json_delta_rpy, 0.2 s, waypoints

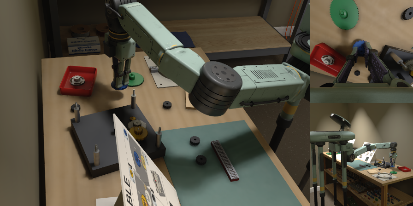R 715 -217 69, 0 0 -100, -44 90 0, 16. Base. Camera 880 662 703, -24 -74 -63, -96 25 7

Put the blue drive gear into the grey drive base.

{"arm": {"position": {"x": 2.5, "y": 30.3, "z": 43.0}, "rotation": {"roll": 0.1, "pitch": 0.2, "yaw": 0.0}, "grip": 0.00}, "base": {"forward": -0.1, "left": -0.1, "turn_left": 0.0}}
